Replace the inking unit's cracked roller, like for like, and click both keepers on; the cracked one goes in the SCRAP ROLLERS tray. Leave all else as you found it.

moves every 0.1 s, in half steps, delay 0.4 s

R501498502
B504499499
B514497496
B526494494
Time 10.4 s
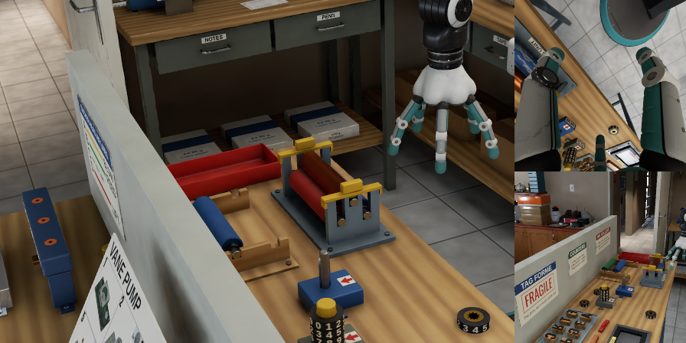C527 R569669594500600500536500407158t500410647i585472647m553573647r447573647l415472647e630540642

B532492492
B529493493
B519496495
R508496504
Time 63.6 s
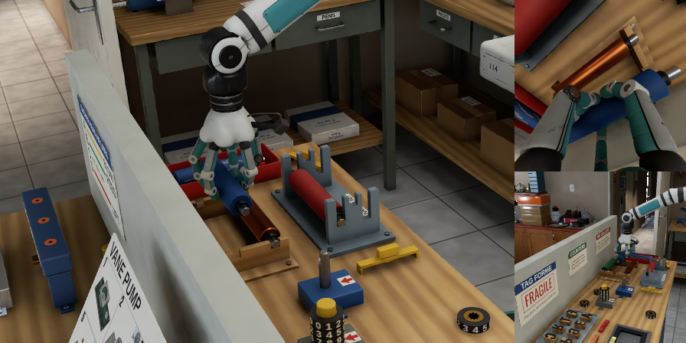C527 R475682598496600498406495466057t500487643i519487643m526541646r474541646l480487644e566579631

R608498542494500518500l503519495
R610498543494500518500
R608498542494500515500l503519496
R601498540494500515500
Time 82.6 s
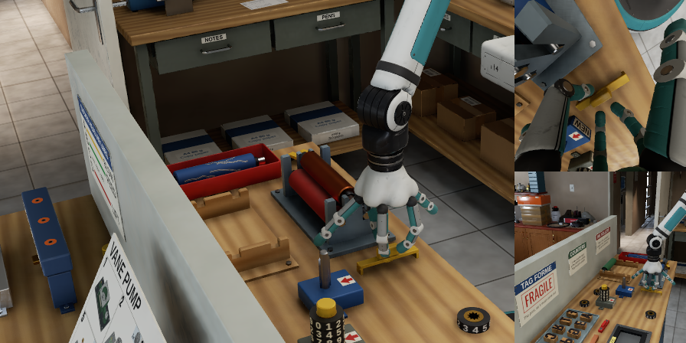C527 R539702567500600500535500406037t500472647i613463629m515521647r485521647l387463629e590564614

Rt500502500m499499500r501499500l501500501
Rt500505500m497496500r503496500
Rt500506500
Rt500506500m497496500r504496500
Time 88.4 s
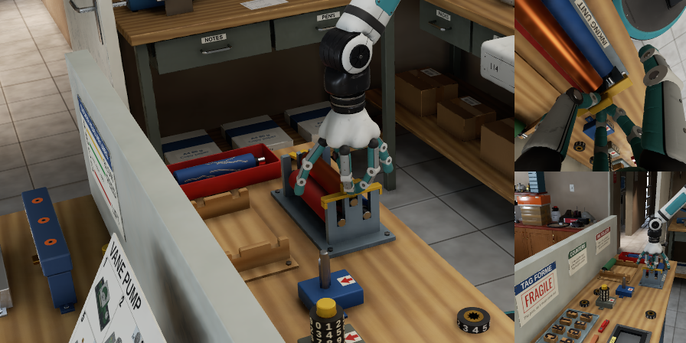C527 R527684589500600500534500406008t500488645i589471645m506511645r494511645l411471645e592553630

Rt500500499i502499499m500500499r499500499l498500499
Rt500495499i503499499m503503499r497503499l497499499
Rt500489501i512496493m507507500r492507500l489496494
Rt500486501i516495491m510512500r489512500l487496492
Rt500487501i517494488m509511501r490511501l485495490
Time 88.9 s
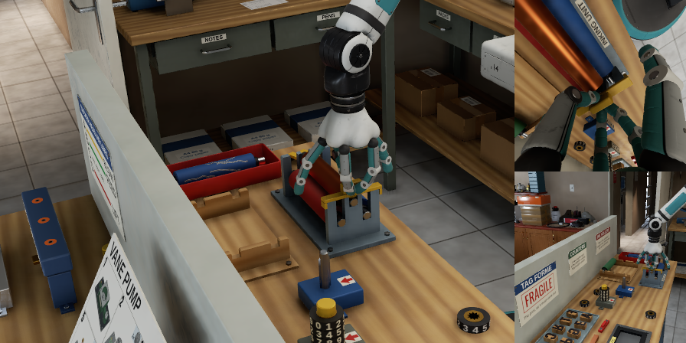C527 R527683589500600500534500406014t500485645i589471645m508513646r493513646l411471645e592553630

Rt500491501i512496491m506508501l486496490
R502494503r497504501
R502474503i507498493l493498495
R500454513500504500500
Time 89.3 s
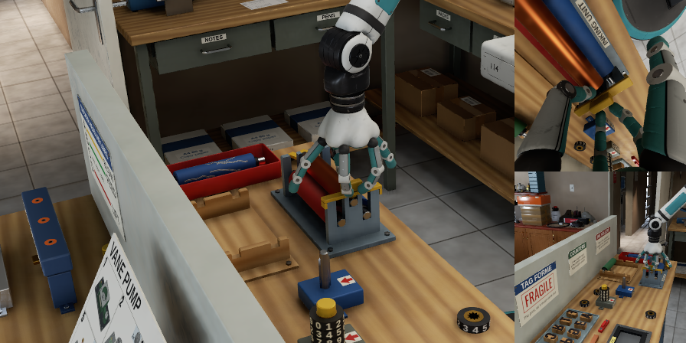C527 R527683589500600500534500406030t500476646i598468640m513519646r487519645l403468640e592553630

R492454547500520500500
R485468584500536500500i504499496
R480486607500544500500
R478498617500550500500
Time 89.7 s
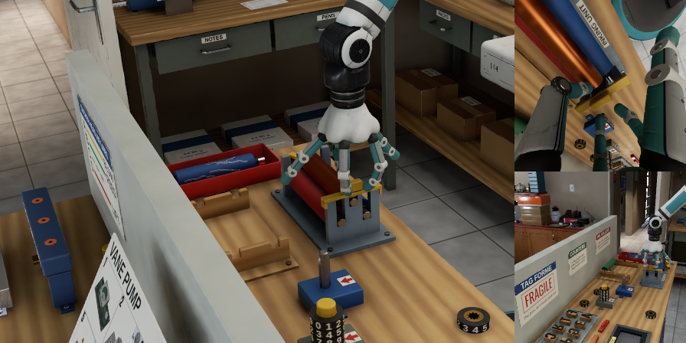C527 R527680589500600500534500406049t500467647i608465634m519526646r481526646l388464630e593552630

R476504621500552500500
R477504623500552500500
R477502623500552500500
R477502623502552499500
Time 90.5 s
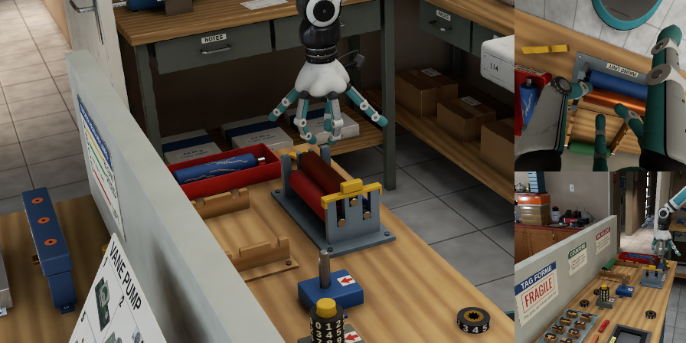C527 R518675634500600499468499405049t500467647i609465633m519526646r481527646l387463629e595547648

R483550582503534500500
R493568552501522502500
R499564524
R502546506
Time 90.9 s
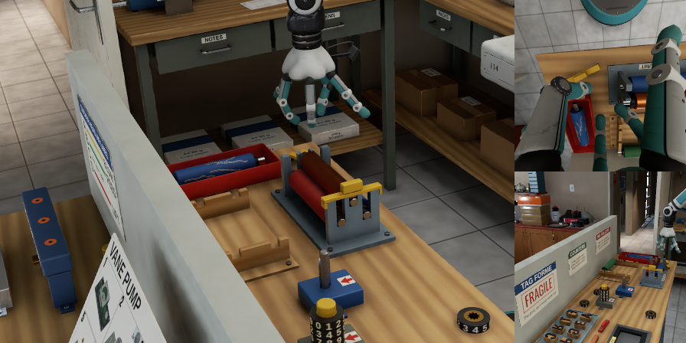C527 R513677659500600499435499424049t500467647i609465633m519526646r481527646l387463629e592548657

R502524499
R502506499
R503498500500500500500
hold
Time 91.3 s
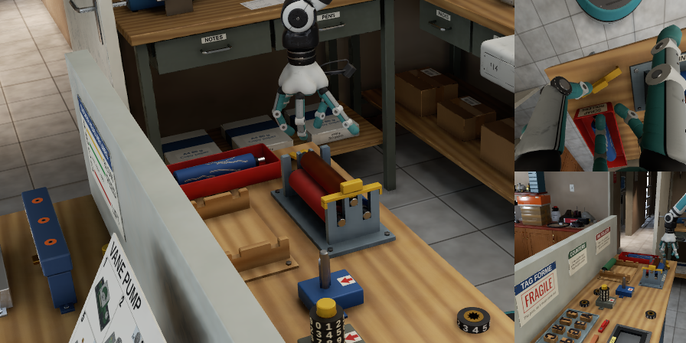C527 R511691669500600499425499434049t500467647i609465633m519526646r481527646l387463629e583554663

R503502500t500502500m499498500r501499500
R501516502500502500500t500505500m498496500r502497500
R501532502t500505500
R501538502t500505500m497496500r502496500
R501538502t500504500m497496500r502496500
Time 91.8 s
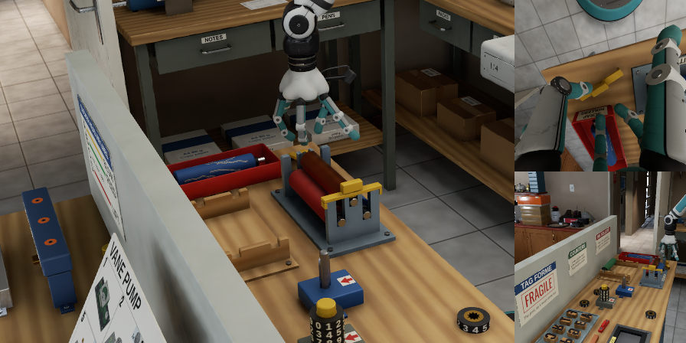C527 R511692669500600499425499434049t500467647i609465633m519526646r481527646l387463629e581556663

R501534502r502496500
R503530500t500506497i504499497m497496498r503496498
R503516500t500517491i501500499m491488493r509488493l503501503
Rt500501500i504499496m499499500r501500500l500500499
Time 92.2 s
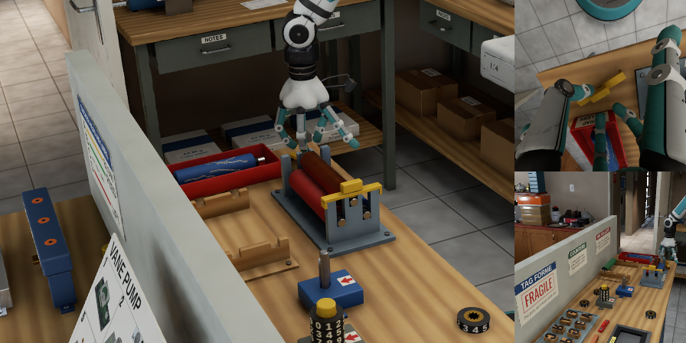C527 R511698669500600499424500435041t500472647i609465633m517523647r483524646l387463629e578559663

Rt500495503i503499497m502503502r499502502
hold
Rl498499498
Rl498499498
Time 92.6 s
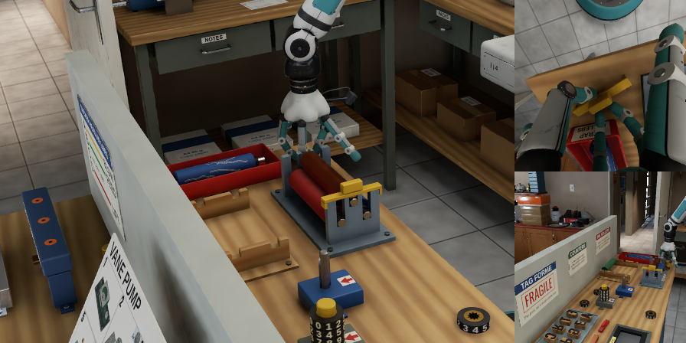C527 R511705669500600499424500435031t500477645i610465632m514519646r485520645l387463629e575562664

hold
R502498499l496499496
hold
hold
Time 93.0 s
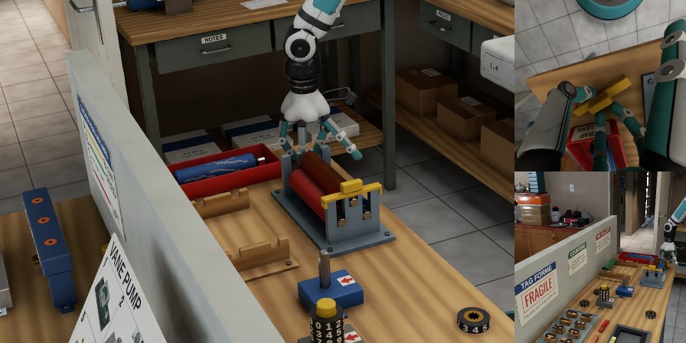C527 R511705669500600499424500435033t500475647i613464629m514520646r486520646l391464632e575562664

Rt500501500l497499497
Rt500504500m498497500r502498500
Rt500505500m497496500r502497500
Rt500505500r502496500
Rt500505500m497496500r502496500
Rt500505500m497496500r503496500
Rt500505500m497496500
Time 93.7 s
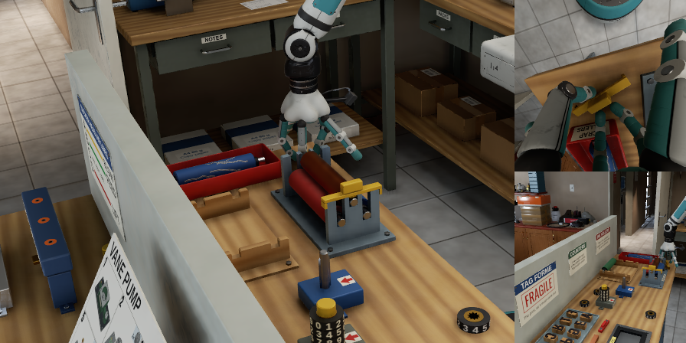C527 R511705669500600499424500435032t500476647i613464629m514520647r486520646l390464632e575562663

Rt500505500m497496500r503496500
Rt500505500m497496500r503496500
Rt500500499m499499500r503496500
Rt500512493i499500501m494491494r506492495l498499498
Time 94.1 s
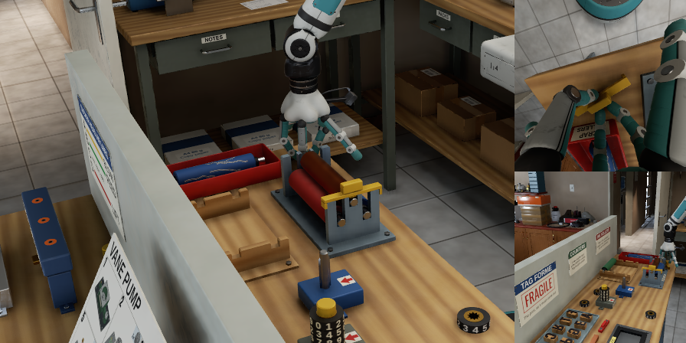C527 R511705669500600499424500435021t500483647i613464629m511515647r488515646l390464632e575562664

Rt500528478i495501505m485478481r514480482l501500500
Rt500540462i494502505m478469468r521471468l503501503
Rt500541459i494502505m478468466r521469467l505502504
Rt500540461i494502505m480469468r519470469l505502504
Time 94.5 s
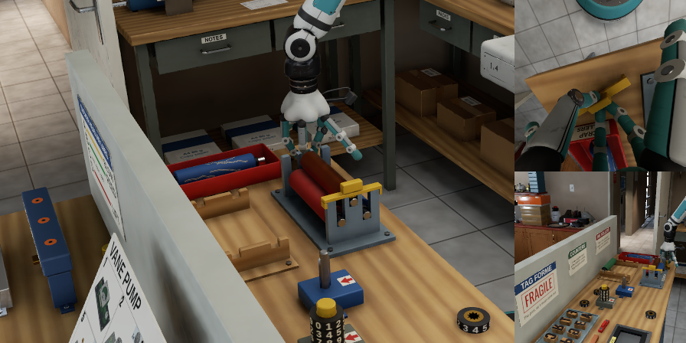C527 R511705669500600499424499435014t500486648i613464629m509513648r491513648l390464632e575562663

Rt500539462i494502505l505502504
Ri494502505l506502504
Ri494502504m481468468
R503486500
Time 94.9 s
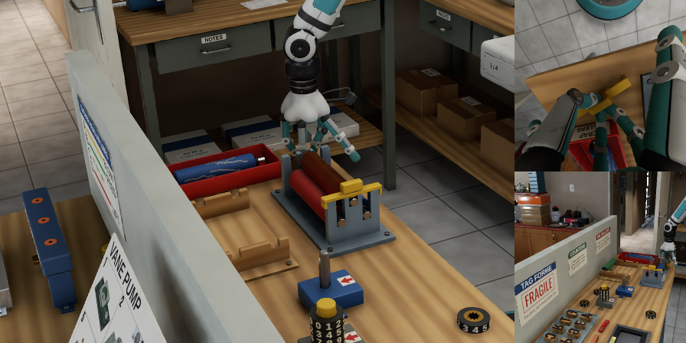C527 R511705669500600499424500435009t500488645i608465633m506511645r494511645l394465635e575562663

R503464500i497501502r518469469l503501502
R503440500i496501503l504501502
R503422500i495502503
R502412499500498500500i498501501
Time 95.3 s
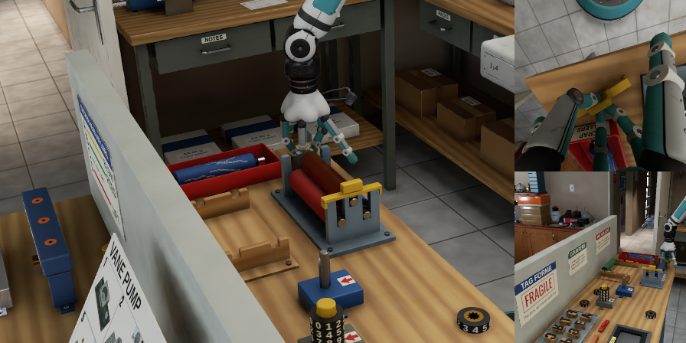C527 R511705669500600499424500435008t500488645i601467639m506511645r494511645l401468640e575562664

R501408494500494500500i501500499l503501502
R501420482500478500500i499500500m482468468r517469469l504501502
R500438464500458500500
R497460451500446500500i497501502m482467468l501500500
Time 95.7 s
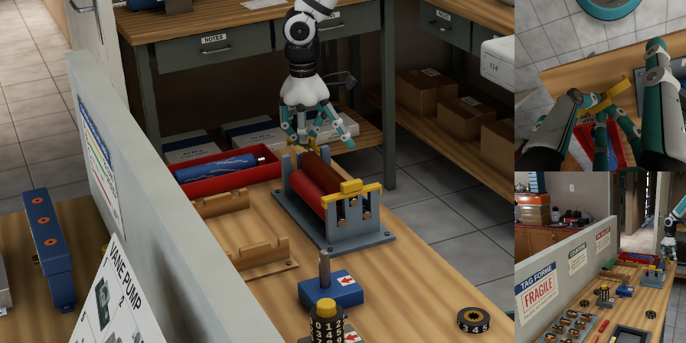C527 R511693669500600499424499435008t500488645i597469642m506511645r494511645l405469643e581556663

R496480447500440500500i497501502l501501500
R499494447500438500500
R499498447500438500500i499500500r517468469l502501501
R499498447500438500500
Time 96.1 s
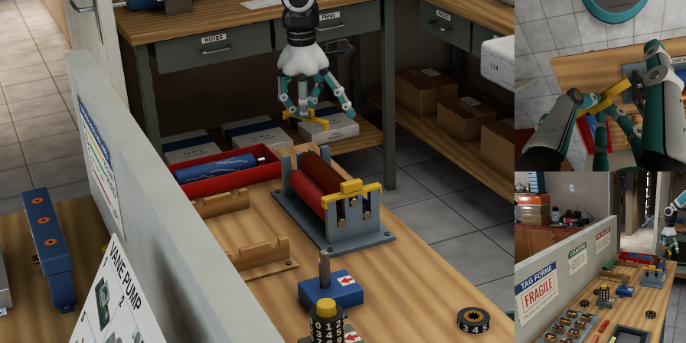C527 R511678666499600499432499426008t500488645i595469642m506511645r494511645l408470644e590549660

R499500447500440500500
R499500450500442500500i499501500m483467468r516468469
R498500453500444500500i497501501
R500508462498456501500
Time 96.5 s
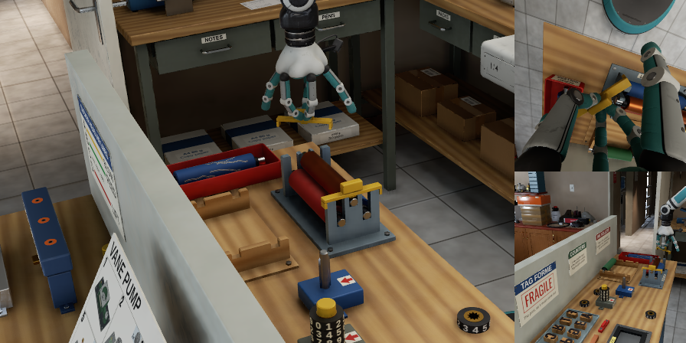C527 R510674653500600500477500403008t500488645i592470644m506511645r494511645l410471645e591549656

R501522476498472501500
R501520492500488500500
R502510499500496500500
R501500502
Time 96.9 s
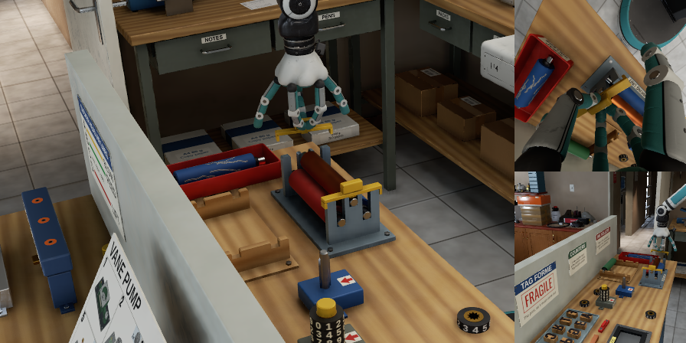C527 R509675642500600500521500402008t500488645i591471644m506511645r494511645l411471645e590550652

hold
hold
Rt500539461m484467468r515468469
R501500502
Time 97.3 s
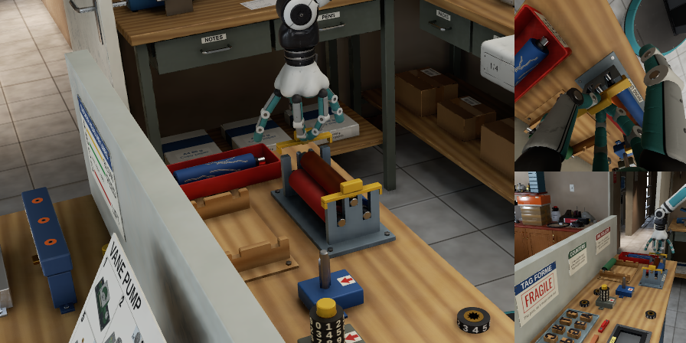C527 R509678638500600500534500406008t500488645i589471645m506511645r494511645l411471645e588551650

R501508502
R501514502
R502518503
R502520503t500539462m485466469r515468470
R501522502
R503522500
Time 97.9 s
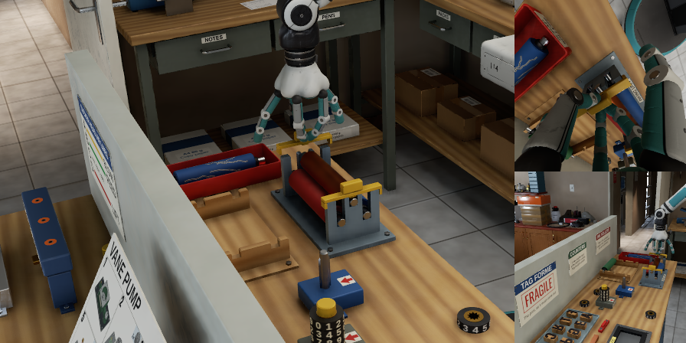C527 R509679638500600500534500406008t500488645i589471645m506511645r493511645l411471645e587552650

R503524500
R503530500t500539461m479470468r520471469
R501530502
hold
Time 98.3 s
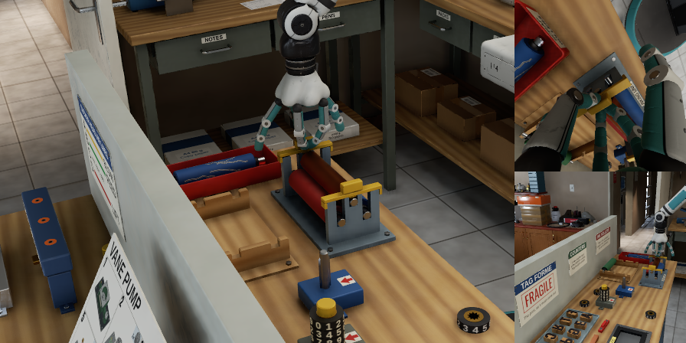C527 R509683638500600500534500406008t500488645i589471645m507511645r494511645l411471645e585553650

hold
R501518502
R501510502
R501500502
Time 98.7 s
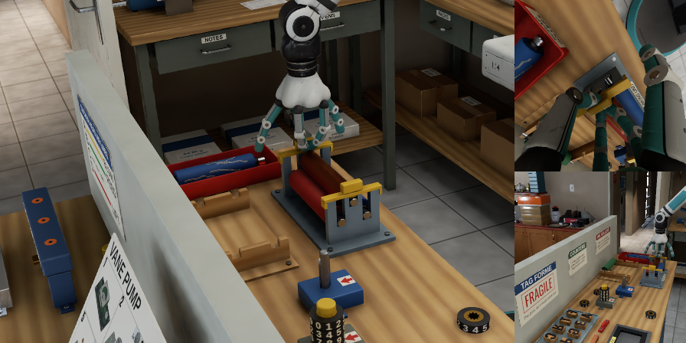C527 R509684638499600500534500406008t500488644i589471645m506511644r494511644l411471645e584554650

R501494502
R501492502
R501492502500500500500
hold
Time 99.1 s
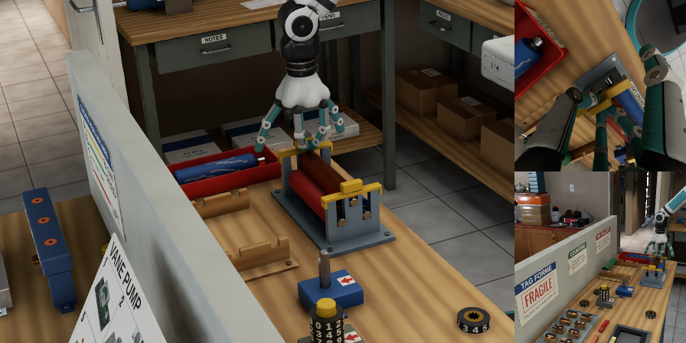C527 R509684638500600500534500406008t500488644i589471645m506511644r494511644l411471645e585554650

hold
R501496502t500523484m488482486r511483487
Rt500500499m500499500r500499500
Rt500499500m500501500r499500500
R501498502r500500499
R501500502t500500499m500500499r500500499
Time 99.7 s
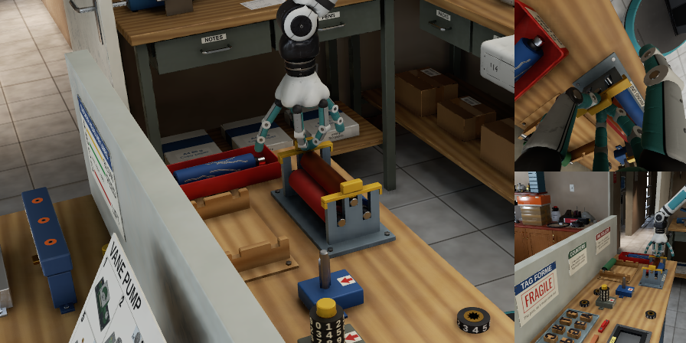C527 R509684638500600500534500406008t500488644i589471645m506511645r494511644l411471645e585553650

Rm500500499r500500499
Rt500496499i502500499m503503499r497503499l498499499
Rt500489500i511496494m507508500r493508500l488496493
Rt500485501i513496492m511513501r488513501l487496492
Rt500486502i513496492m510512502r490512502l487496492
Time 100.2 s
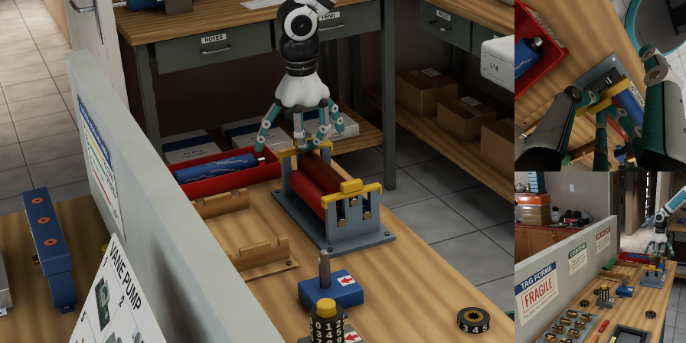C527 R509683638500600500534500406014t500485645i589471645m507513645r493513645l411471645e585553650

Ri512496491l488496491
R501490502t500498501m502502501r498502501l491497493
R501472502t500497500i507497494m502502500r498502500l492497494
R504450502t500494500i505498496m504505500r496504500l495498496
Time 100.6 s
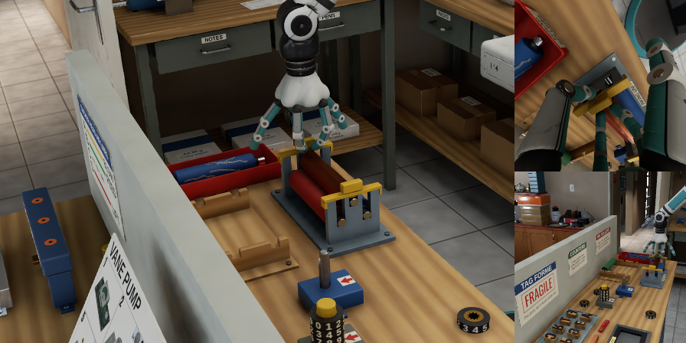C527 R509683638500600500534500406031t500476645i597468641m513519645r487519645l403469641e585553650

R505432503t500490500m506508500r494507500l496499497
R512422506t500489500i503499498m507509500r493509500
R527422512t500489500i501500499m507510500r493510500l498499498
R545428518t500489500m507510500r493510500l499499499
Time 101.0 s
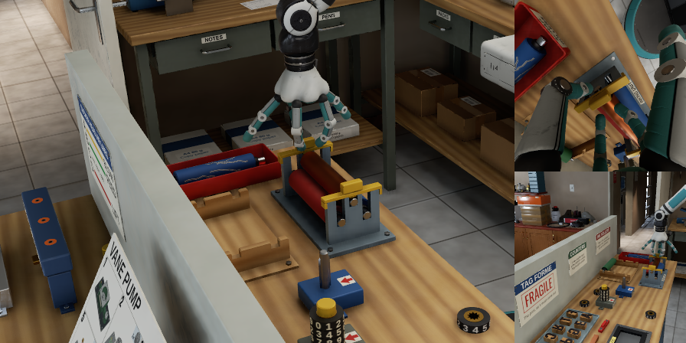C527 R509680638500600500534500406049t500467646i609464632m519527646r481527646l389464631e586552650

R559440523t500488500m507510500r493510500
R563454524t500489500m506509500r494509500
R552468520t500493500
R533480512
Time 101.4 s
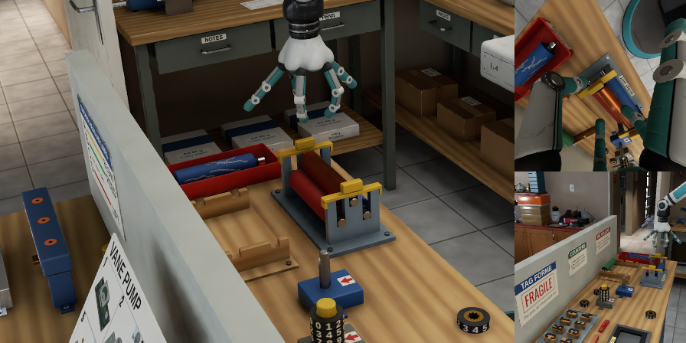C527 R513664640500600500534500406075t500454646i613463629m527537647r473536646l387464629e596546652

R515490506
hold
hold
hold
